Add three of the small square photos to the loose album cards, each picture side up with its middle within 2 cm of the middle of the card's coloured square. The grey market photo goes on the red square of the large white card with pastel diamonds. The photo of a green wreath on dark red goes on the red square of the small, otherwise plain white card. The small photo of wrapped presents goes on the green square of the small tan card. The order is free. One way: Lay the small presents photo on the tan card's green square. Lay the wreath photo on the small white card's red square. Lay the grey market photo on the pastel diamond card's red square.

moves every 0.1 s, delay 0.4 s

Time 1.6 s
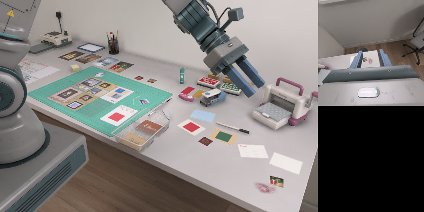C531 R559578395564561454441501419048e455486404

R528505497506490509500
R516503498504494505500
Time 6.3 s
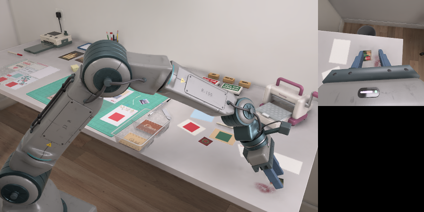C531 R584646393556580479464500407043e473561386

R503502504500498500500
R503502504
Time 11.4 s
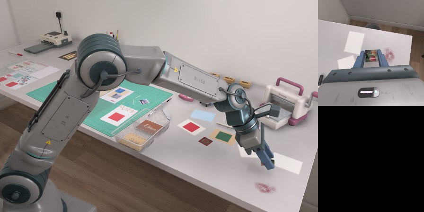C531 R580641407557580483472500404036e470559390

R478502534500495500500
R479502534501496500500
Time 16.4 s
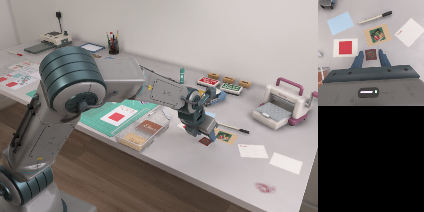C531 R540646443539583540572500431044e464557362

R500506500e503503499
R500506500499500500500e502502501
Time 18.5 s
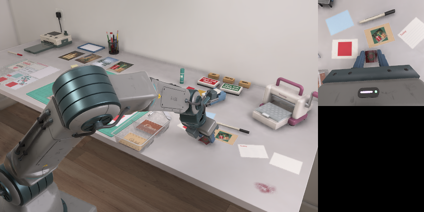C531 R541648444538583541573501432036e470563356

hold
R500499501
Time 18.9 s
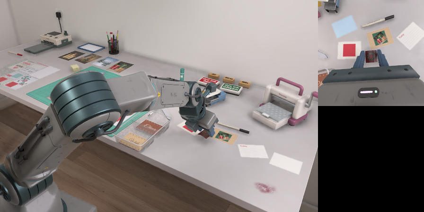C531 R540643445537583541573501432036e470564354

R487492513499502501500
R480496520498503502500
R475500526498504502500
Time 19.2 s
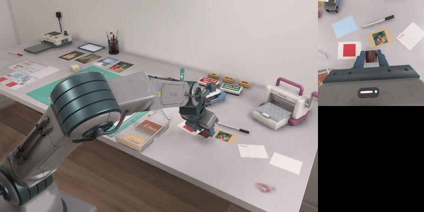C531 R540643445537583541573501432036e470564354

R475504525499504501500
R479506521499503501500
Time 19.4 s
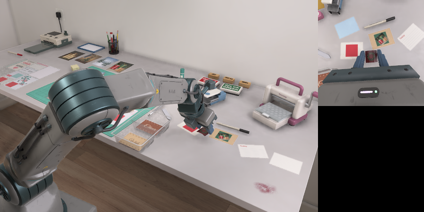C531 R539641447538583541573501431036e469563354

R486507514499502501500
R493505507
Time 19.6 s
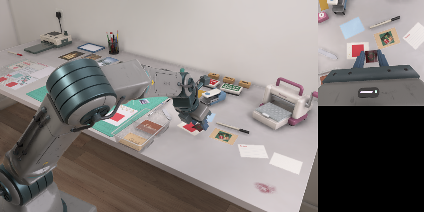C531 R534640452537585538571501430036e467560358

hold
hold
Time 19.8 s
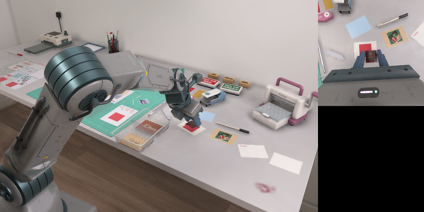C531 R529641457538585537569501428036e465557364

hold
R509507508
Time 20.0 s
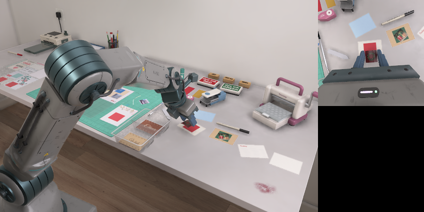C531 R526643459538586535568501427036e464556368

R516514516
R514517514
R505511505
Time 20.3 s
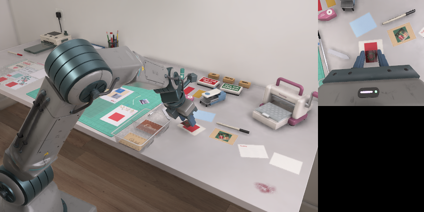C531 R526643459538586535568501427036e464556369

R500507499
R500505499
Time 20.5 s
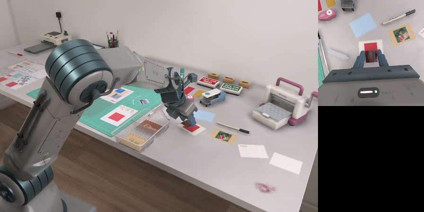C531 R527644460538586536568501427036e465556370

R500503500
hold
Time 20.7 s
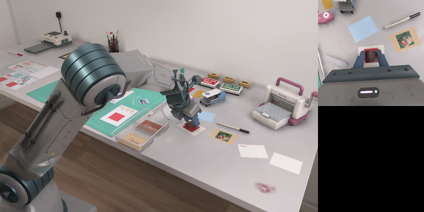C531 R531648464537586535568501427036e470559373

hold
R500501500500500501511
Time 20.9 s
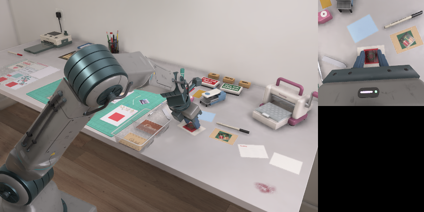C531 R531649464537586535568501427036e471560374

R500499500
R499494501500501500500
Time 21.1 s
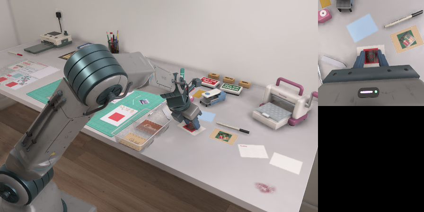C531 R531650464538586536568501427036e471559374

R497487503500502499500
R490479510500504499500
R483475517500506499500
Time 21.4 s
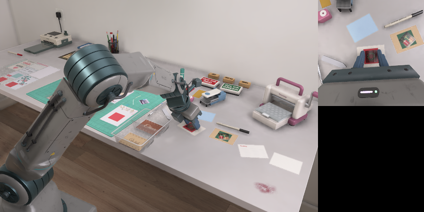C531 R531650464537586536568501427045e471560373

R473477526501507499500
R466483532501507499500
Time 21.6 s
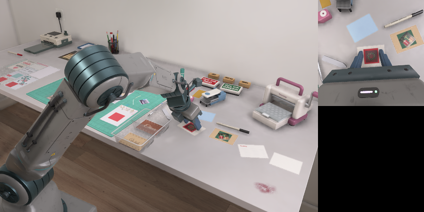C531 R531649464537586535568501426047e470559373

R462490535501507499500
R462494536500507499500
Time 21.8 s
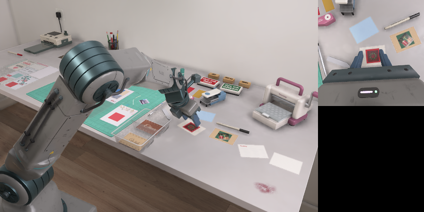C531 R529645465539586535566501425047e468557375

R462498536500507500500e492498530
R462501537501507499500e496501530
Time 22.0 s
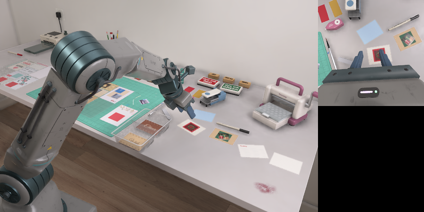C531 R524640470541585533562501421047e463554379

R463503537501508499500
R462505536501507499500
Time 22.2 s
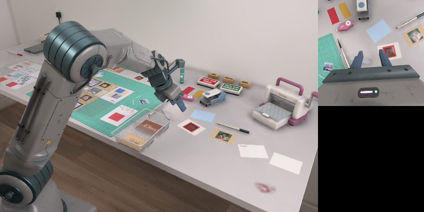C531 R516637478543585531558501418047e458551386

R465509534501507499500
R469511530501507499500
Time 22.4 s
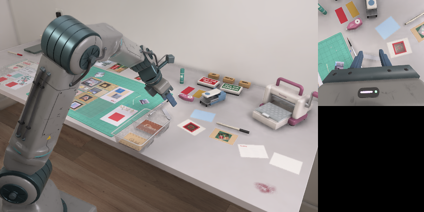C531 R508637485545585529554500416047e456551392

R477513522501506500500
R485513514500504500500
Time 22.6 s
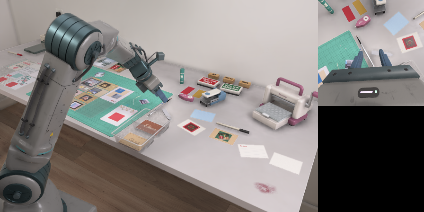C531 R500637493547584527549500413047e455551398

R493509506500502500500
R497504502500501500500
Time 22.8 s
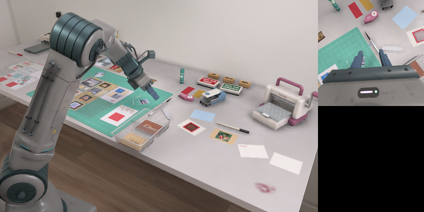C531 R493639500549583525544501410047e455553405

hold
hold
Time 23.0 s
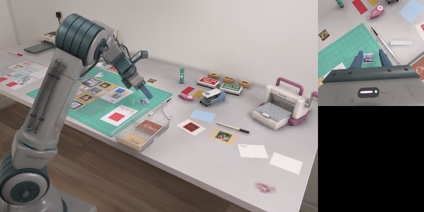C531 R487642505551583523540501408047e455555412

R501506500500498500495
R502512501500497500500
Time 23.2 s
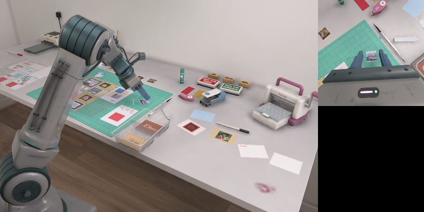C531 R485644507551583522538501408047e456556414

R502513501
R500509500
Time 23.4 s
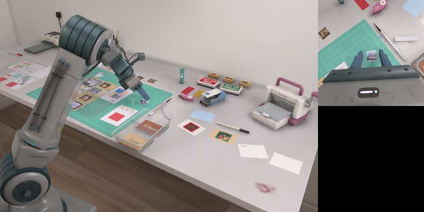C531 R485644506551583522538501407047e456556414

R500506500
R500506500
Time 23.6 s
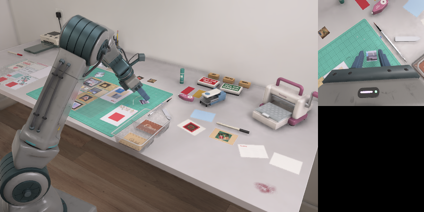C531 R485646506551583523540501408042e456556415

hold
hold
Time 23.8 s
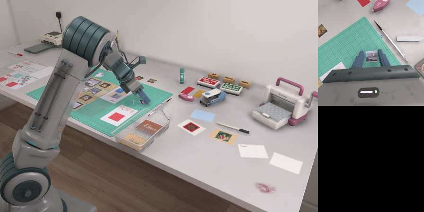C531 R486648507551583523540501408042e457557415

R500503500500500501492
R500502500
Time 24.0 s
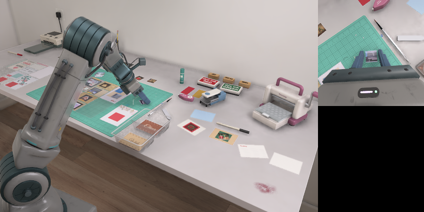C531 R486649507551583523540501409042e457557416

hold
R500501500500500500500
